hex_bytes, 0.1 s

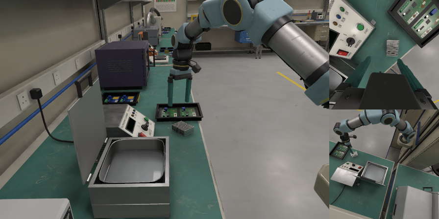R 47 373 924, -7 100 -3, 81 7 59, 79. Camera 1395, -1 40 91, 100 3 0

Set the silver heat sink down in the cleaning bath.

82488B8B17D27E27C0022
